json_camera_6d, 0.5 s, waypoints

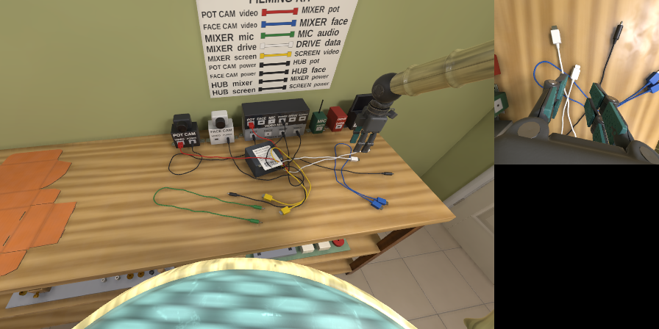R 443 -81 787, 4 67 74, -11 74 -66, 42. Base. Head 3 48. Camera 635, 0 -67 -75
{"arm": {"position": [0.443, -0.081, 0.787], "rotation": [0.993, 0.056, -0.101, -0.109, 0.742, -0.662], "gripper": 0.042}, "base": [0.000, 0.000, 0.000], "head": [0.051, 0.841]}

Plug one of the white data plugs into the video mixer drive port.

{"arm": {"position": [0.441, -0.045, 0.839], "rotation": [0.988, 0.153, -0.016, -0.125, 0.739, -0.662], "gripper": 0.030}, "base": [0.000, 0.000, 0.000], "head": [0.051, 0.841]}
